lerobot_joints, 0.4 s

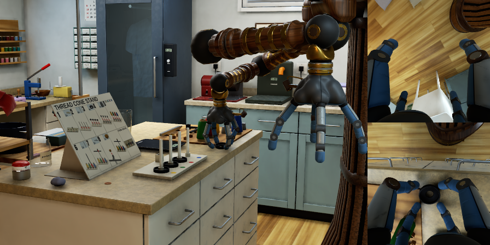R joints 58 70 -110 124 61 -94 37, 498 -239 884, -3 -15 -99, 83 54 -11, 73, tips 0 -46 179, 46 0 179, 0 46 179, -46 0 179. L joints 27 84 86 119 -87 -96 -55, 150 747 1098, 0 0 -100, 0 -100 0, 195, tips 0 110 179, 110 0 179, 0 -110 179, -110 0 179. Torso joints 404. Base. Camera 248 2052 1376, 18 -97 -17, -98 -18 0
{"right_j1.pos": 58.0, "right_j2.pos": 70.3, "right_j3.pos": -110.3, "right_j4.pos": 124.2, "right_j5.pos": 61.1, "right_j6.pos": -94.0, "right_j7.pos": 37.4, "right_grip.pos": 37, "right_thumb_x.pos": 0.0, "right_thumb_y.pos": -46.0, "right_thumb_z.pos": 178.9, "right_index_x.pos": 46.0, "right_index_y.pos": 0.3, "right_index_z.pos": 178.7, "right_middle_x.pos": 0.2, "right_middle_y.pos": 46.2, "right_middle_z.pos": 178.9, "right_ring_x.pos": -46.1, "right_ring_y.pos": 0.1, "right_ring_z.pos": 178.7, "left_j1.pos": 26.8, "left_j2.pos": 84.1, "left_j3.pos": 85.9, "left_j4.pos": 118.9, "left_j5.pos": -86.7, "left_j6.pos": -96.5, "left_j7.pos": -55.3, "left_grip.pos": 100, "left_thumb_x.pos": 0.0, "left_thumb_y.pos": 109.7, "left_thumb_z.pos": 178.9, "left_index_x.pos": 109.8, "left_index_y.pos": 0.0, "left_index_z.pos": 178.8, "left_middle_x.pos": 0.0, "left_middle_y.pos": -109.8, "left_middle_z.pos": 178.8, "left_ring_x.pos": -109.8, "left_ring_y.pos": 0.0, "left_ring_z.pos": 178.8, "t1.pos": 403.6, "forward.pos": 0.0, "left.pos": 0.0, "turn_left.pos": 0.0}

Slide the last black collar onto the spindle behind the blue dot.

{"right_j1.pos": 58.1, "right_j2.pos": 70.0, "right_j3.pos": -110.9, "right_j4.pos": 123.9, "right_j5.pos": 60.5, "right_j6.pos": -93.5, "right_j7.pos": 37.2, "right_grip.pos": 37, "right_thumb_x.pos": 0.0, "right_thumb_y.pos": -45.9, "right_thumb_z.pos": 178.9, "right_index_x.pos": 46.1, "right_index_y.pos": 0.3, "right_index_z.pos": 178.6, "right_middle_x.pos": 0.2, "right_middle_y.pos": 46.3, "right_middle_z.pos": 178.9, "right_ring_x.pos": -46.2, "right_ring_y.pos": 0.1, "right_ring_z.pos": 178.6, "left_j1.pos": 26.6, "left_j2.pos": 84.1, "left_j3.pos": 85.9, "left_j4.pos": 118.9, "left_j5.pos": -86.7, "left_j6.pos": -96.4, "left_j7.pos": -55.2, "left_grip.pos": 100, "left_thumb_x.pos": 0.0, "left_thumb_y.pos": 109.7, "left_thumb_z.pos": 178.9, "left_index_x.pos": 109.8, "left_index_y.pos": 0.0, "left_index_z.pos": 178.8, "left_middle_x.pos": 0.0, "left_middle_y.pos": -109.8, "left_middle_z.pos": 178.8, "left_ring_x.pos": -109.8, "left_ring_y.pos": 0.0, "left_ring_z.pos": 178.8, "t1.pos": 403.4, "forward.pos": -0.1, "left.pos": -0.1, "turn_left.pos": 0.0}
